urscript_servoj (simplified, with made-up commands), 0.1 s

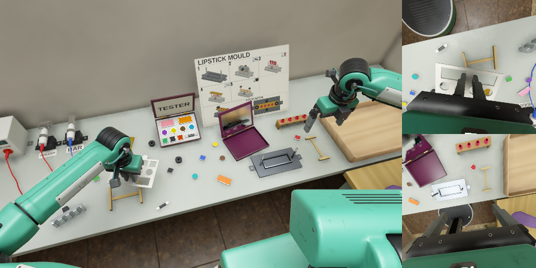R joints 116 64 -97 119 -72 98 -124, 468 -306 242, 0 0 -100, 0 -100 0, 110. L joints 113 67 -114 116 -84 83 26, 501 356 118, 0 0 -100, 36 93 0, 16. Torso joints 599. Base. Camera 56 218 886, 59 -15 -80, -25 -97 0
right: servoj([2.0250, 1.1105, -1.7001, 2.0827, -1.2591, 1.7140, -2.1598])
right: rq_move(0)
left: servoj([1.9690, 1.1694, -1.9943, 2.0308, -1.4630, 1.4560, 0.4500])
left: rq_move(217)
set_torso([0.599])
set_base([0.000, 0.000, 0.0000])

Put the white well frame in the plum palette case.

right: servoj([2.0255, 1.1116, -1.6997, 2.0839, -1.2585, 1.7141, -2.1596])
left: servoj([1.9275, 1.0240, -1.9525, 1.9600, -1.4338, 1.4348, 0.2747])
left: rq_move(226)
set_base([0.000, 0.000, 0.0001])
